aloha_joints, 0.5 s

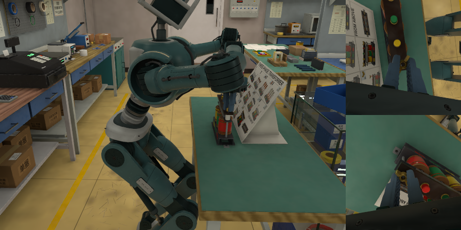R joints 109 42 -90 130 -71 91 -144, 307 -122 151, 0 0 -100, -79 61 0, 13. L joints 95 47 -70 134 114 -79 -11, 277 63 190, -9 -43 -90, -98 19 0, 13. Torso joints 251. Base. Camera 279 -1149 525, -16 91 -37, 98 17 0
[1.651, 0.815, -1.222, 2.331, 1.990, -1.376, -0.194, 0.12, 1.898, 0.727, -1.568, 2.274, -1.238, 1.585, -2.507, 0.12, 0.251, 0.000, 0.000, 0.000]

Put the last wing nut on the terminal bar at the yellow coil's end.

[1.627, 0.835, -1.232, 2.348, 1.968, -1.366, -0.207, 0.08, 1.955, 0.733, -1.627, 2.280, -1.224, 1.537, -1.916, 0.07, 0.250, 0.000, 0.000, 0.000]
